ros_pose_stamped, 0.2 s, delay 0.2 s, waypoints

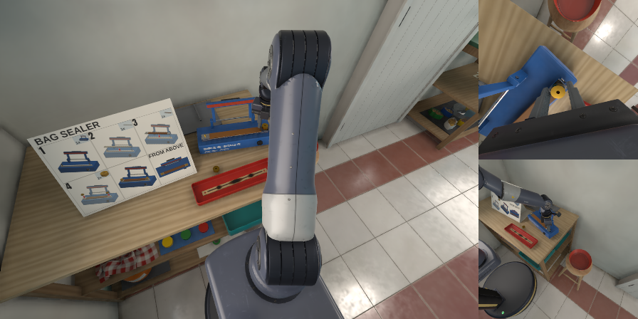R 546 -204 96, 0 -1 -100, -65 -76 0, 35. Base. Head -22 54. Camera 9 126 724, 54 -22 -81, -37 -93 0
pose: {position: {x: 0.5462, y: -0.2040, z: 0.0956}, orientation: {x: 0.937, y: -0.348, z: 0.002, w: 0.003}}
gripper: {position: 0.0352}
base: {forward: 0.0000, left: 0.0000, turn_left: 0.000}
head: {pan: -0.379, tilt: 0.949}

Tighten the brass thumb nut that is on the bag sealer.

pose: {position: {x: 0.5459, y: -0.2030, z: 0.0949}, orientation: {x: 0.934, y: -0.356, z: 0.003, w: 0.001}}
gripper: {position: 0.0002}
base: {forward: 0.0007, left: 0.0000, turn_left: 0.000}
